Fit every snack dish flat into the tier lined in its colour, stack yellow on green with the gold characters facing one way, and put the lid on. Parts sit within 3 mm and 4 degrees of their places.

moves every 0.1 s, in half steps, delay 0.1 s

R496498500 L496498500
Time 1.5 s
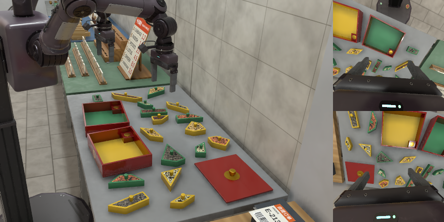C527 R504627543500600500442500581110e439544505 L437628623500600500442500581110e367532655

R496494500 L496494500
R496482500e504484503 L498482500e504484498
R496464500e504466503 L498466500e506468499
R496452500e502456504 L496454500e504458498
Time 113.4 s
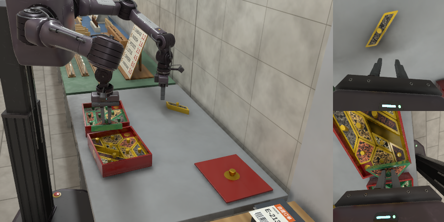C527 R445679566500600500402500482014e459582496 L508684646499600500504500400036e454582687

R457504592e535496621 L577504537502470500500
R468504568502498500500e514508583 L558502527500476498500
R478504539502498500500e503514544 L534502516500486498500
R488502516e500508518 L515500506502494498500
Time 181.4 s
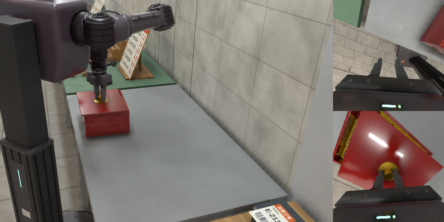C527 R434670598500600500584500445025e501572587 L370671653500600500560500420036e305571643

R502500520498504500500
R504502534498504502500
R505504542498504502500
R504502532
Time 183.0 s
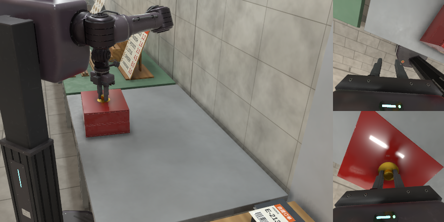C527 R435674609500600500582500442025e499575589 L370671653500600500560500420036e305571643

hold
R502502498500500500521
hold
hold
hold
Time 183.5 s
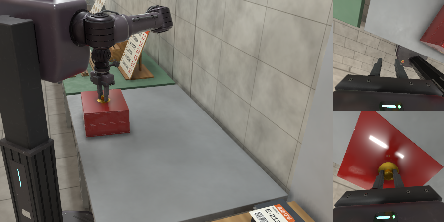C527 R435674609500600500582500442026e499575589 L370671653500600500560500420036e305571643

hold
hold
R500488496
R500470496
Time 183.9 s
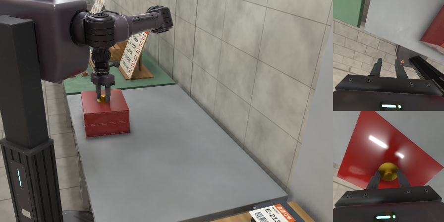C527 R435674609500600499582500442046e499575589 L370671653500600499560500420036e305571643

R503452496e507464493
R507442495e503442492
R523448489500500500533e515438478
R544462479
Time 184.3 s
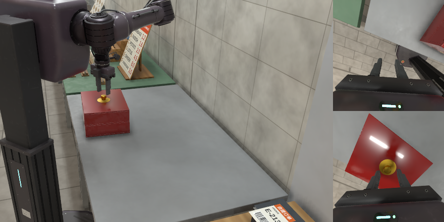C527 R437664609500600500582500442046e500567587 L370671653500600499560500420036e305570644

R563472472
R579476466
R581478466
R571482469
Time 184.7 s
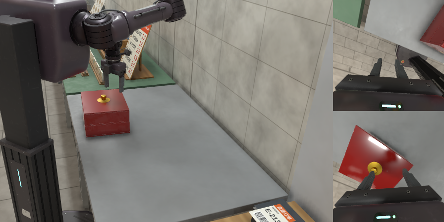C527 R451657603499600500582501442079e511560574 L371671653500600499560500420036e305570644

R549490476
R529496487
R515498494
hold
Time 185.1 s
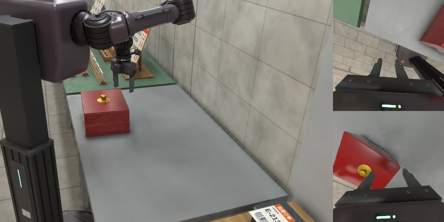C527 R461655599499600500582501442079e518560561 L371671653500600500560500420036e305571643

hold
hold
hold
hold
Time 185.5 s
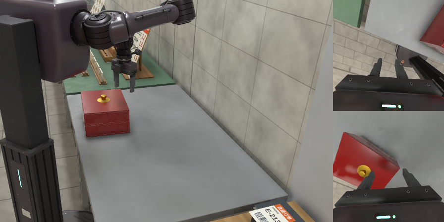C527 R461655599499600500582500442079e518560560 L371671653500600500560500420036e305571643

hold
hold
hold
hold
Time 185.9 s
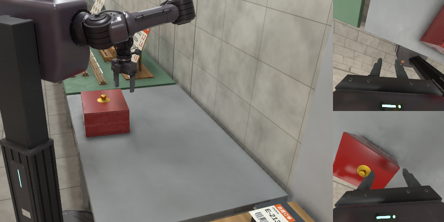C527 R461655599500600500582500442079e518560560 L370671653500600500560500420036e305571643

hold
hold
hold
hold
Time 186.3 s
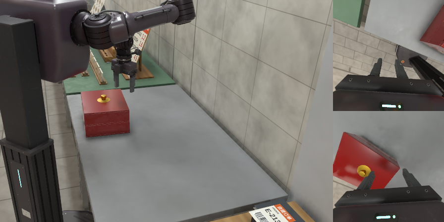C527 R461655599500600500582500442079e518560560 L371671653500600500560500420036e305571643

done
